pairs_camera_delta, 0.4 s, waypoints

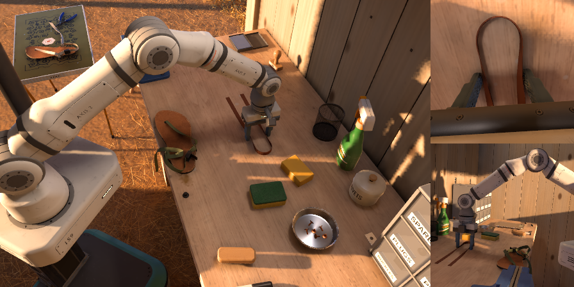R 140 -30 1153, -1 65 76, -96 21 -19, 62. Camera 1748, 0 -65 -76

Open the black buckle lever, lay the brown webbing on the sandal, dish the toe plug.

position x=-1 y=+0 z=+0 rotation rx=+0.0 ry=+0.0 rz=+0.1 grip=-25
